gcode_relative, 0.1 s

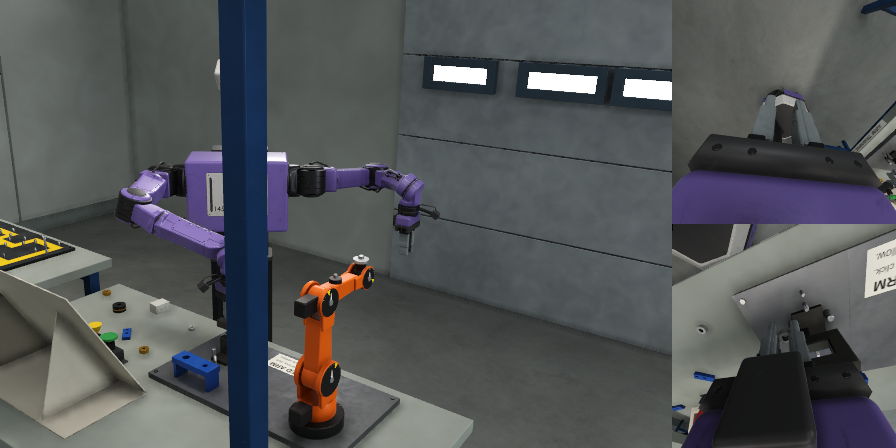R 502 -2 92, -1 -1 -100, 76 65 -2, 18. L 246 550 215, 0 0 -100, 82 -57 1, 26. Base. Camera 2165 109 925, -95 10 -31, 10 99 3

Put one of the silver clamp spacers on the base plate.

T1 G91 G1 X2.6 Y5.9 Z-9.9 A0.1 B-0.4 C2.3 S0.0
